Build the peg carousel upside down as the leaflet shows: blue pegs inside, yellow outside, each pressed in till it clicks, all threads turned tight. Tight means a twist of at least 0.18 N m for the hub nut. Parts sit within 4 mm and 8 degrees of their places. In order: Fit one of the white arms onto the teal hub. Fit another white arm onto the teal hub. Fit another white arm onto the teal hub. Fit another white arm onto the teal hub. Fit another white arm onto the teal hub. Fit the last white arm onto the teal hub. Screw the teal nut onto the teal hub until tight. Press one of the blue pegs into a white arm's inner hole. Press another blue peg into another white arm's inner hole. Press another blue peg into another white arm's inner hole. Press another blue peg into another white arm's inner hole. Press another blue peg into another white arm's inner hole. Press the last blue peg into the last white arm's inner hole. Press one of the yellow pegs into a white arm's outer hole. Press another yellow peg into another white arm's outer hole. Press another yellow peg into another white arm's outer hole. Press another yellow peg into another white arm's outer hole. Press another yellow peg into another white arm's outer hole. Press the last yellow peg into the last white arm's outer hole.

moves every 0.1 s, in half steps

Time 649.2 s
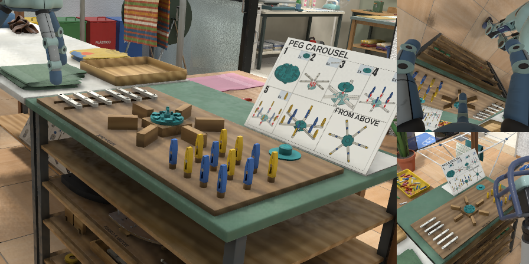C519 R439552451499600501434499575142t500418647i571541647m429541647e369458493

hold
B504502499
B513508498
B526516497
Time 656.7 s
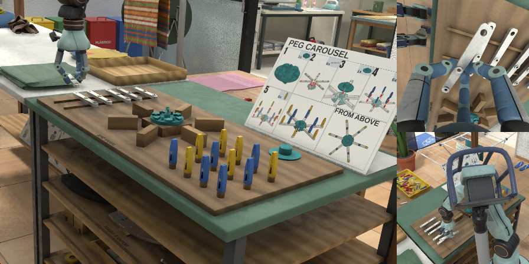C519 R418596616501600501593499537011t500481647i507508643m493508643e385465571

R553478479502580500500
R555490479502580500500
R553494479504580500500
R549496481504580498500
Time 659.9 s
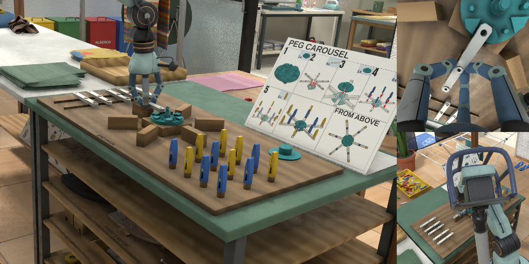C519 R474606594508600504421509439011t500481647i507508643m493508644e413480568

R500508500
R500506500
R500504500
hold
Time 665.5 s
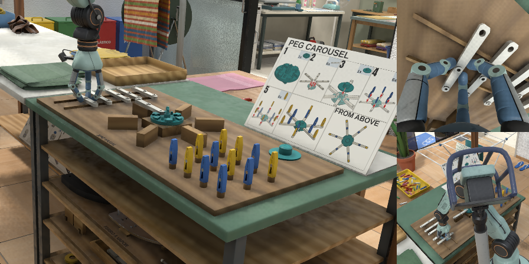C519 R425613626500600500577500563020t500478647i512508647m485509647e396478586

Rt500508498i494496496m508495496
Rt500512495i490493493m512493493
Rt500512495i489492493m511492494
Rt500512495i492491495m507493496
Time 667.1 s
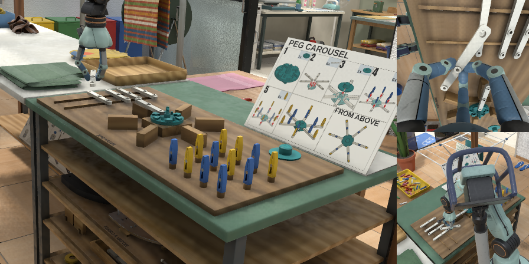C519 R435593613500600504599500512010t500479647i507506644m492506644e391467571

R552494433502578504500
R550496435502580504500
R548496437502580504500t500514493m499492498
R550496435502578504500
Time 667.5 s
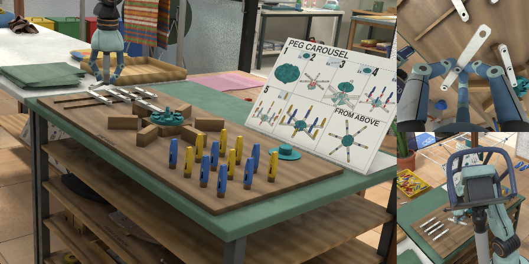C519 R445592599499600506589504454010t500479647i507506644m492505644e394467564

R550496435502578504500
R550494435504578506500
R554494431502578506500
R558496426502576508500
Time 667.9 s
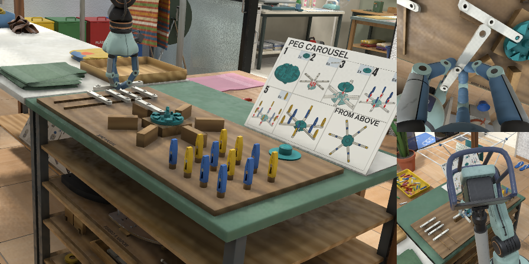C519 R457591584498600509547509412010t500479647i507506644m492505644e398467559

R558508426502566506500
R552532431500550504500
R537550451500530502500
R519550478500512500500
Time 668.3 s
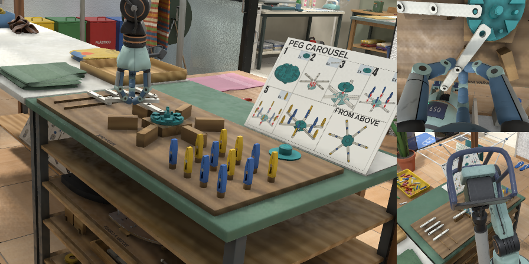C519 R467599572498599511516511402010t500479647i507506644m492505644e408472555

R506536494
R500516500
R498504502
hold
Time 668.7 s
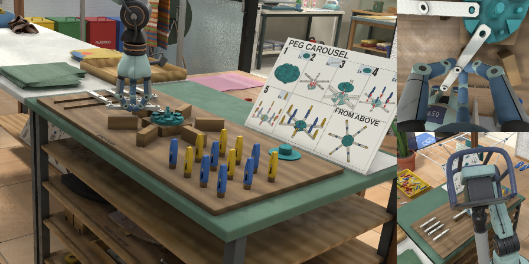C519 R467602571498599511516511402010t500479647i507506644m492505644e411474555

hold
R500506500494500500500
R500512500490500502500
R500510502492500500500
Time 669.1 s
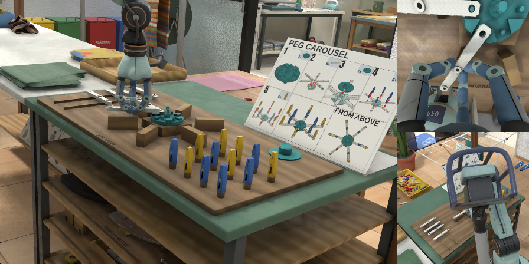C519 R467604571498600506516506401010t500479647i507506644m492505644e411475556

R500508500496500500500
R500508500
R500508500
R500508500
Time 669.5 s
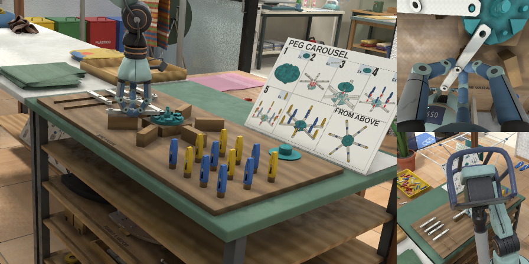C519 R467605571498600505516505401010t500479647i507506644m492505644e412476557

R500508500
R500508500
R500506500
hold
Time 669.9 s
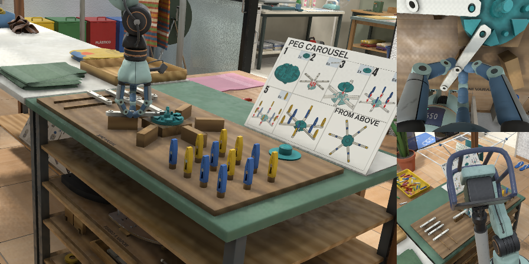C519 R467606571498600505516505401010t500479647i507506644m492505644e413476557

hold
Rt500508497i500496499m500497499
Rt500501500i499500500m501500500
Rt500498500i502501500m498501500
Rt500496499i504502500m496502500
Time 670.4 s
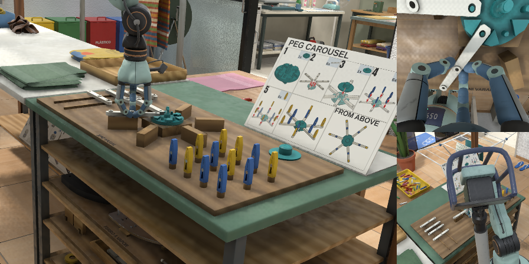C519 R467607571498600505516505401013t500476647i507506644m492506644e413476557

Rt500494499i513506501m488506501
Rt500494499i516508502m485507502
R500502500t500498500i517508503m485508503
Rt500503500i513506503m487507503
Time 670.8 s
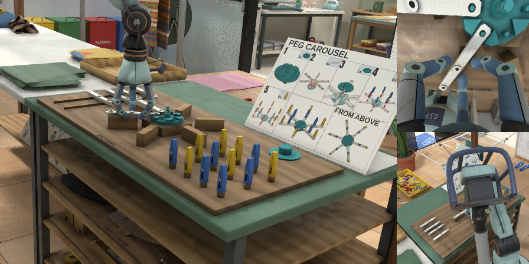C519 R467607571498600505516505401038t500471646i523514646m478513645e413476557

Ri503501502m491505503
Ri498499500m500500501
R498486502i496498500m504498500
R498464504
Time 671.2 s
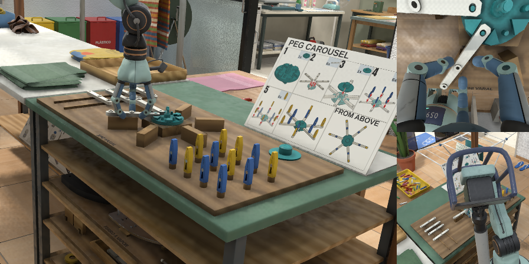C519 R466605572498600505516505401038t500474646i523513647m475514647e413476557

R489448520500486498500m503498500
R473444549500462498500
R460458573498440498500
R456480587498426496500
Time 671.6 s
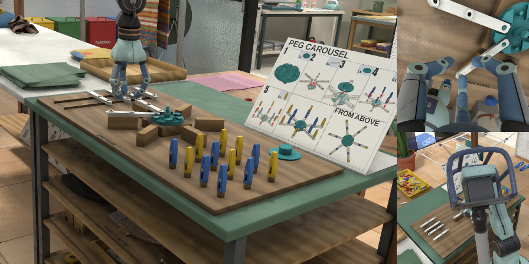C519 R460595583499600504547504412036t500474646i522513647m477513647e404470559

R458496585500422496500
R458502581500420498500
R460502575500420498500
R460502575500418498500
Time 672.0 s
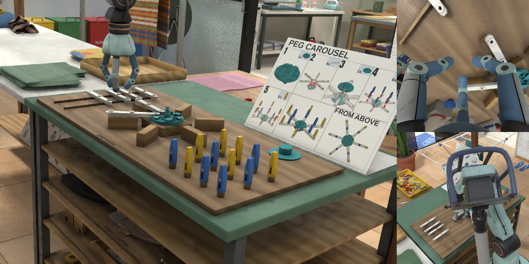C519 R451595601499600503589502455035t500474646i522513647m478513647e400470566

R462502575500418498500
R462502575498420498500
R460502577498420498500
R458502579500420498500
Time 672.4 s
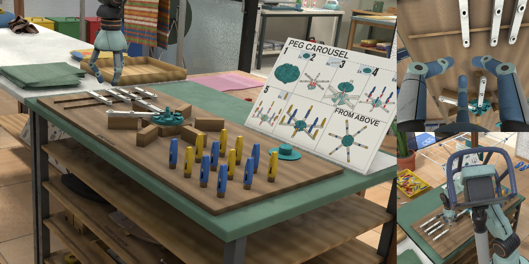C519 R443595617500600501599500514035t500474646i522513647m478513647e397471573

R458514581500422498500
R458532579498426500500
R466544565498442500500
R479546541500464500500
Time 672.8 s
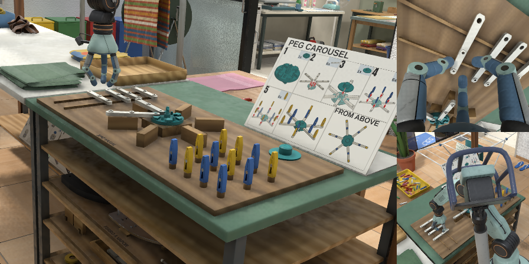C519 R435603633500600499580501559035t500474646i522513647m478513647e396477583

R489536520502482500500
R496516506
hold
R500500500
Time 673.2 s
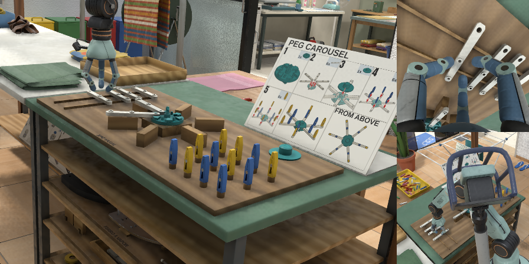C519 R434606634500600500578500563035t500474646i522513647m478513647e397479586

hold
R502508500
R500524500
R500534500t500502500i497498499m504498499
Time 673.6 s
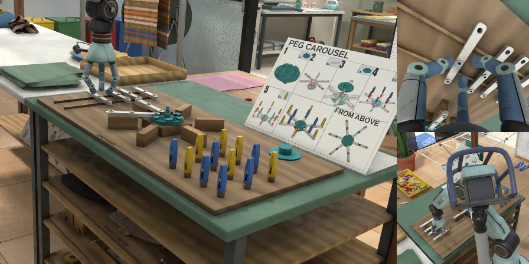C519 R434609634500600500578500563035t500474646i522513647m478513647e398481587

R500534500t500505498i492495497m508495497
R500526500t500504500i496497500m505497500
Rt500503501i498499501m503499501
Rt500502501i498499501m502499501
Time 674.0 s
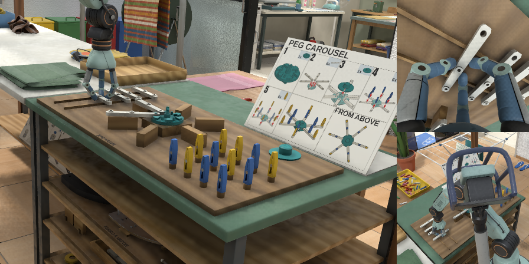C519 R434614634500600500578500563025t500479647i518510646m483510647e400483590

Rt500504500i497498500m504498500
Rt500501500i496498500m505497500
Ri496498500m500499500
Ri496497500m499500500
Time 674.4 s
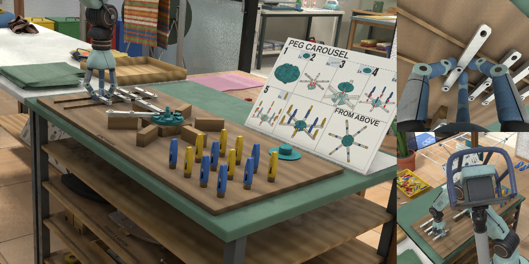C519 R434614634500600500578500563020t500479647i514509647m486509647e400483590

Ri495497500
Ri495496500
Ri495496499
Ri494495499
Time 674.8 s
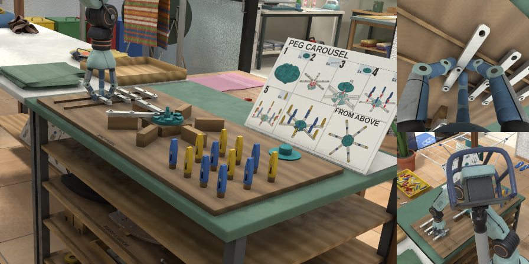C519 R434614634500600500578500563019t500478647i511507648m485509647e400483590

Rt500506498i494495496m506496497
Rt500510496i491493494m511493495
Rt500514494i488491491m514492492
Ri491491493m509493495
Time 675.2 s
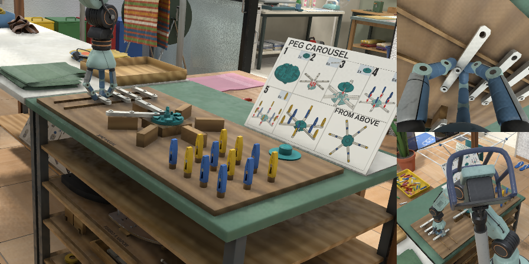C519 R434614634500600500578500563010t500480647i506507645m492507644e400483590

Ri493490494m504494497
Rt500512495
Ri494489494
hold
Rt500513494i495489495m503493497
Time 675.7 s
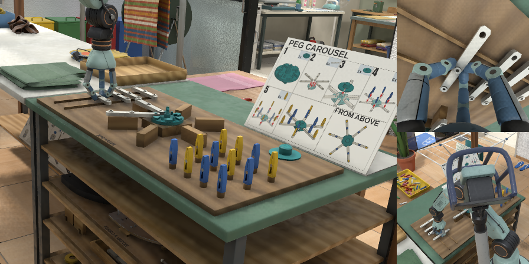C519 R434614634500600500578500563010t500479647i506506645m492506644e400483590

R500488500
R500466500
R504438494500504500500i496488495m502493498
R510414484500510500500
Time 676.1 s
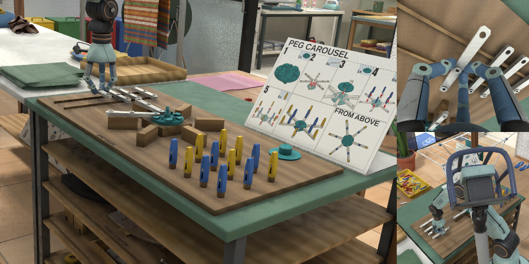C519 R434606634500600500578500562010t500479647i506506645m492506644e398479586

R525420459500518502500
R546448425500528504500
R561476402500536504500i497488496m501494498
R567488394500540504500
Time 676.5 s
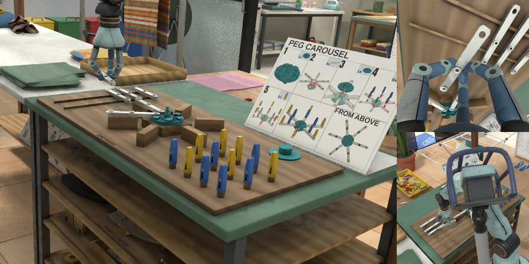C519 R443594619498600501589501545010t500479647i506506645m492506644e397472575

R567492394500542504500
R567496392500546506500
R567496394498546506500t500514493i497488495m500493498
R567494392498546506500
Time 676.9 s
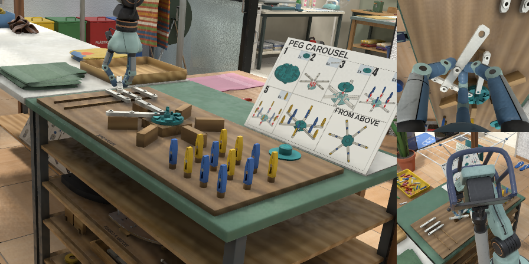C519 R457593596494600503599505514010t500479647i506505646m492505644e403471565

R567494392498544504500
R565496394496542504500
R567496392496542504500
R567494394496538504500i497489496m499493499
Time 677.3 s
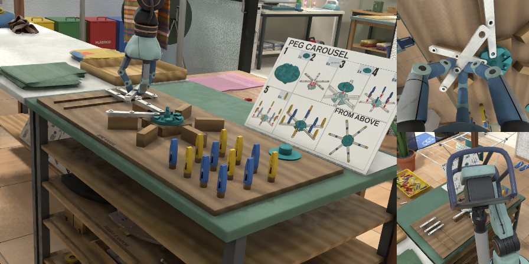C519 R472591572491600504598509481010t500478647i506505645m491505644e410474556

R561508402496530504500
R550534419498520502500
R533550447498510500500
R517552476
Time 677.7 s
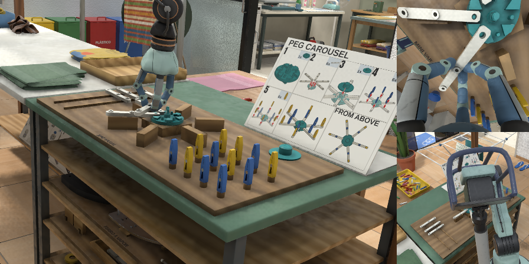C519 R482597555490599504593511465010t500478647i506505645m491505645e420480549

R504536496
R498518500
R498504500
hold
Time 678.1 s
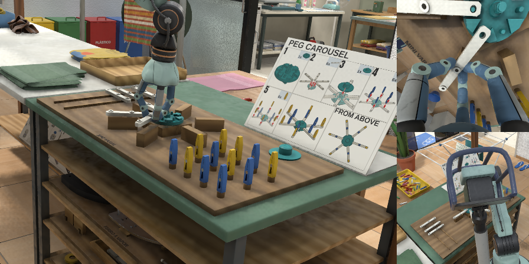C519 R483602554490599504593510465010t500478647i506505645m491505645e422483549

hold
R502506504496498494500
R504512506494496490500
R502510504
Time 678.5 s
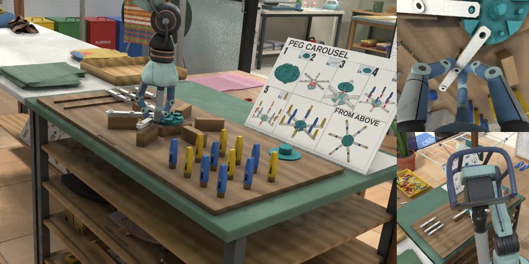C519 R483604555494600501594506466010t500478647i506505645m491505645e422482550

R500506502
R500506500
R500508500
R500510500
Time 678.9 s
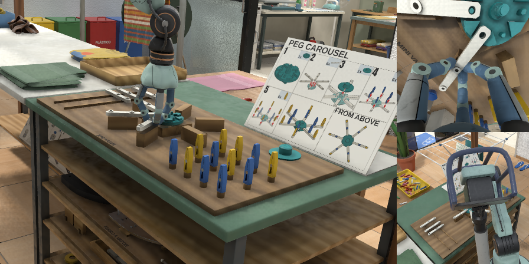C519 R483605555494600501594505466010t500478647i506505645m491505645e422483551

R500508500500500498500
R500508500
R500506500
hold
hold
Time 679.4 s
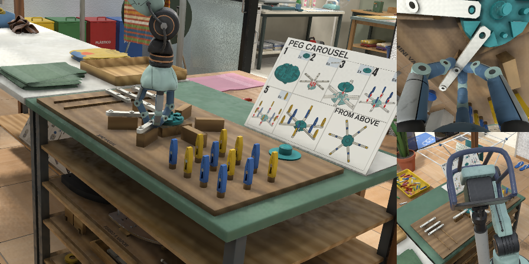C519 R483606555496600501594504467010t500478647i505505645m491505645e423483551

Rt500508497i499496498m500497499
Rt500501500i499500500m501500500
Rt500498500i502501500m498501500
Rt500496499i504502500m496502500
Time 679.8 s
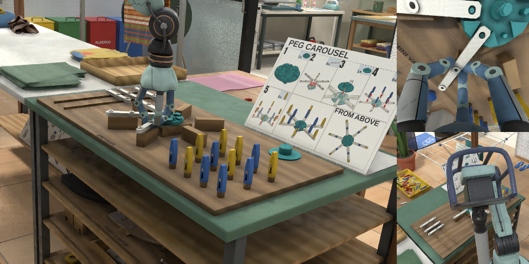C519 R483606555496600501594504467012t500476648i505505645m491505645e423483551

R500504498t500493499i515508501m489506501
Rt500493499i519509502m486508502
R500502500t500498500i520509502m485509502
Rt500504500i512505502m487508503
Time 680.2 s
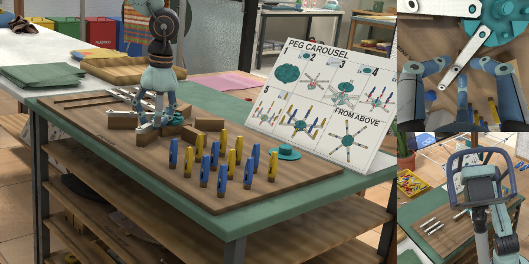C519 R483607555495600501594505466038t500469646i522513646m479511645e423484551

Ri502500501m496503501
Ri497499501m502499501
R500486502i496498500m504498500
R498464504
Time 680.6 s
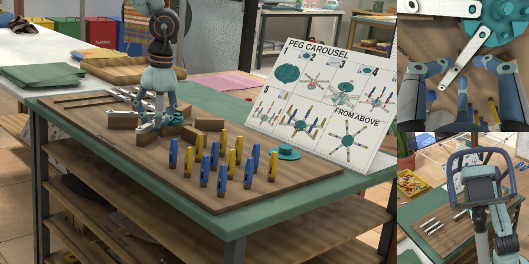C519 R483606555495600501594505466038t500474646i523514647m476514647e422483551

R489448524500494500500
R474446557500486500500
R464458589500476500500
R455480611502468498500
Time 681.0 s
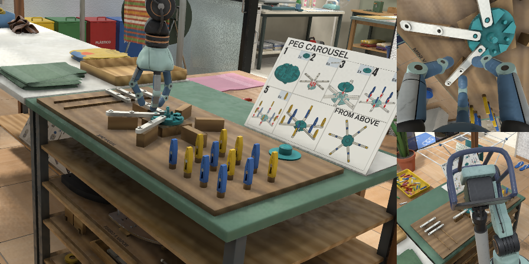C519 R479595566496600500597504476036t500474646i522513647m477513647e415477555

R451498621502462498500
R451502621502458500500
R451502623502456500500
R449502623502454498500
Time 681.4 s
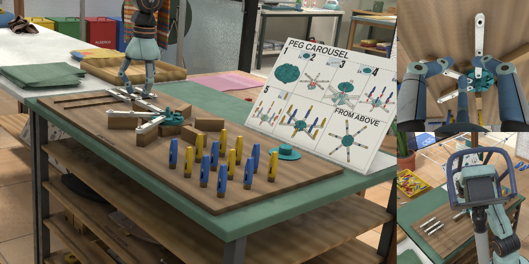C519 R468595592497600500600503507036t500474646i522513647m477513647e409476565

R449502623502454498500
R451502621502454498500
R451502621502456498500
R451502621502458498500
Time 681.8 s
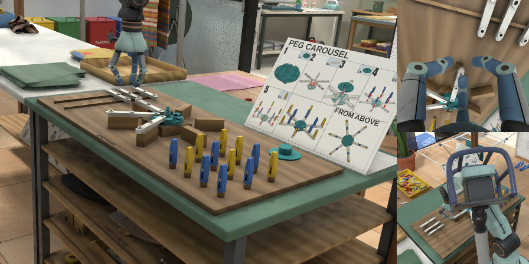C519 R457595619499600500592501540036t500474646i522513647m477513647e404478577

R453512615502462498500
R457532605502468500500
R468544577500476500500
R481550548500486500500
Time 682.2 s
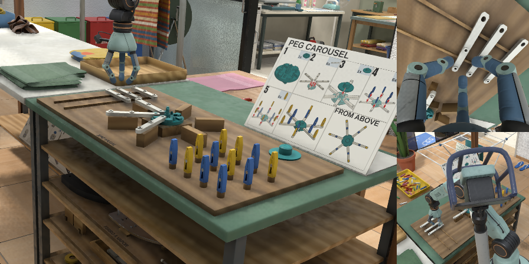C519 R448601641500600499579501561036t500474646i522513647m477513647e403485589

R491536522502494500500
R498518506
hold
hold
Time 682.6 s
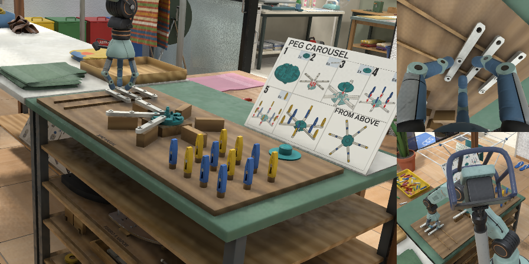C519 R448606643500600500577500564036t500474646i522513647m477513647e404488592

hold
R500516500
R500532500500502500500i499500500m501500500
R500536500t500504499i495497498m505497498
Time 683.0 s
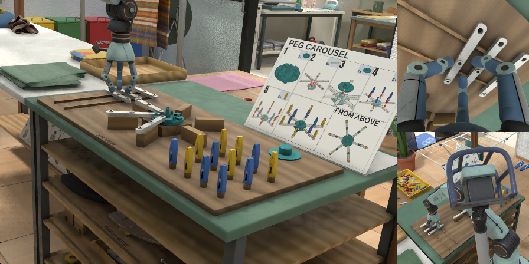C519 R447610643500600500578500563036t500474646i522513647m477513647e405490593

R500530500t500504500i496498500m504498500
R500518500t500504500i497498500m504498500
Rt500504501i498498501m503498501
Rt500504500i497498500m504498500
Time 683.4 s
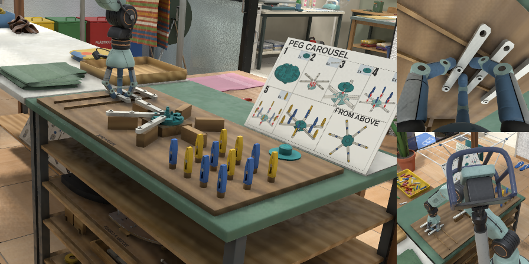C519 R448614643500600500578500563026t500479647i518510646m482511646e406492594

Rt500505500i496498500m504498500
Rt500500499i496498500m504497500
Rt500499500i501500500m504497500
Rm505496500
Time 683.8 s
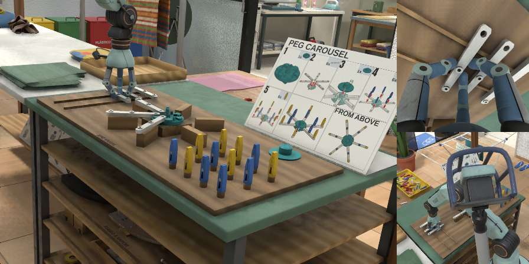C519 R448614643500600500578500563022t500479647i516510647m485509647e406492594

Rt500504499i497498499m502498499
Rt500509497i490494496m506496496
Rt500513495i486492493m510493493
Rt500512494i489492493m511492492
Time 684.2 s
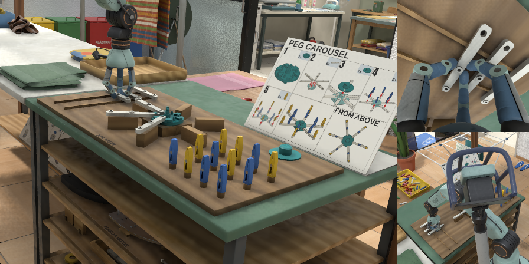C519 R447614643500600500578500563014t500481647i510508645m490508645e406492594

Rt500512495i492492495m509492494
hold
Ri494493497
hold
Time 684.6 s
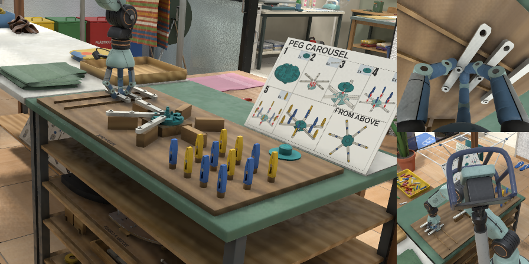C519 R447614643500600500578500563010t500480647i506507643m493507644e406492594

hold
hold
R500496500
R500476500
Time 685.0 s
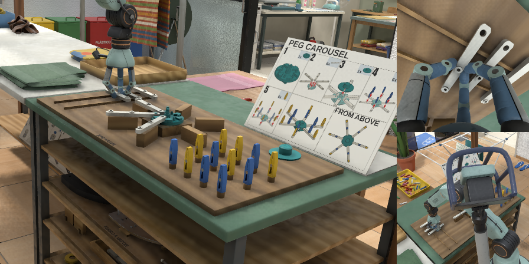C519 R447613643500600500578500563010t500480647i506507643m493507644e406492594

R502448498
R510420484
R523408467
R546432435498500502500
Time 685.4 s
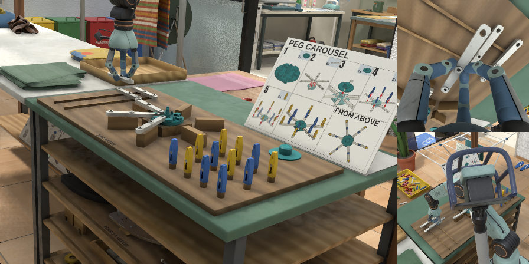C519 R451596639500600500578500563010t500480647i506507644m493507644e403484587

R567468406496500504500
R579488392496500504500
R579492390496500504500
R577494390
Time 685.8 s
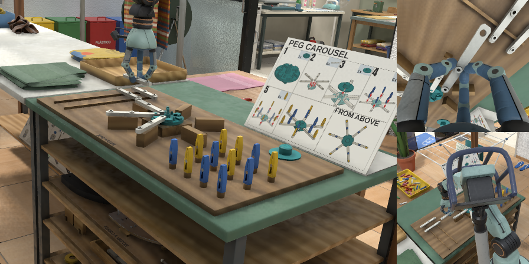C519 R467593615497600498578504563010t500480647i506507643m493507644e408481577

R577496392496500502500
R579496390496500504500
R577496390496500504500
R577494390496500502500
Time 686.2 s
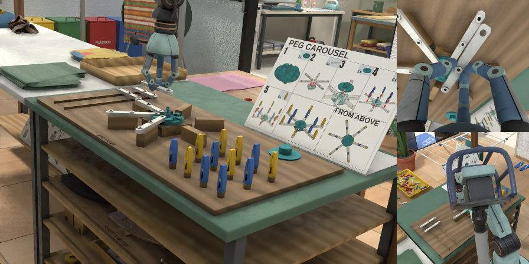C519 R484592591494600496578507563010t500480647i506507643m493507644e417483568

R577494390494500502500
R579494392
R577500394496500502500
R567520404
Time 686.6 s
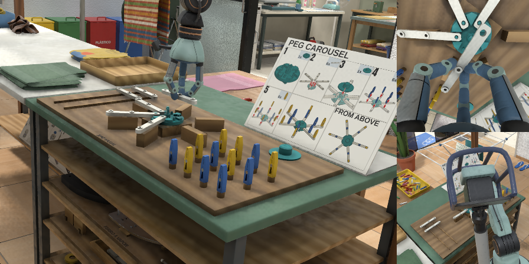C519 R500592568492599494577510563010t500480647i506507643m493507644e427490558

R552542425
R531550459
R512548484
R502530498
